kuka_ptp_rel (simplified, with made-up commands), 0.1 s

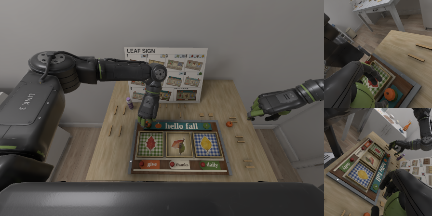R joints 66 94 -69 112 126 -76 -77, 313 -362 997, 0 0 -100, 1 100 0, 24, tips 16 20 107, 16 74 108, 6 43 74, -10 40 66, -21 39 60. L joints 88 14 -107 85 116 -96 -132, 375 69 900, 2 0 -100, 94 -35 2, 41, tips 15 -19 124, 24 -75 125, 6 -75 125, -10 -40 66, -21 -39 60. Torso joints 448. Base. Head 0 56. Camera 93 -3 1405, 56 0 -83, 0 -100 0

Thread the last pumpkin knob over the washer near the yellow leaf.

L: PTP_REL {A1 0.09, A2 0.05, A3 0.08, A4 0.15, A5 0.07, A6 -0.06, A7 0.12}
L: GRIP(41.8)
